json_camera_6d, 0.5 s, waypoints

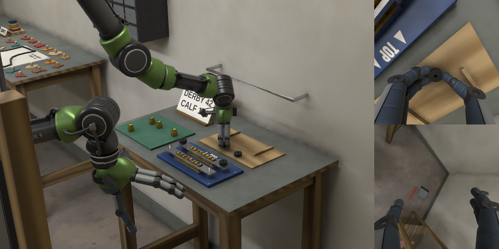R -70 182 1213, 70 68 22, 71 -61 -37, 126, tips 0 -75 146, 12 74 147, -12 74 147. L 132 61 1984, 5 91 41, 13 -41 90, 20, tips 0 19 146, 12 -19 147, -12 -17 147. Base. Camera 888, -4 -91 -41
{"right": {"position": [-0.070, 0.182, 1.213], "rotation": [0.117, -0.410, 0.904, 0.706, -0.606, -0.366], "gripper": 0.126, "thumb": [0.000, -0.075, 0.146], "index": [0.012, 0.074, 0.147], "middle": [-0.012, 0.074, 0.147]}, "left": {"position": [0.132, 0.061, 1.984], "rotation": [-0.991, -0.012, 0.137, 0.129, -0.413, 0.901], "gripper": 0.020, "thumb": [0.000, 0.019, 0.146], "index": [0.012, -0.019, 0.147], "middle": [-0.012, -0.017, 0.147]}, "base": [0.000, 0.000, 0.000]}

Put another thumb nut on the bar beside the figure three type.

{"right": {"position": [-0.070, 0.182, 1.213], "rotation": [0.117, -0.411, 0.904, 0.706, -0.606, -0.366], "gripper": 0.126, "thumb": [0.000, -0.075, 0.146], "index": [0.012, 0.074, 0.147], "middle": [-0.012, 0.074, 0.147]}, "left": {"position": [0.131, 0.040, 1.975], "rotation": [-0.997, 0.017, 0.073, 0.060, -0.412, 0.909], "gripper": 0.003, "thumb": [0.000, 0.009, 0.142], "index": [0.012, -0.013, 0.144], "middle": [-0.012, -0.010, 0.144]}, "base": [0.000, 0.000, 0.000]}
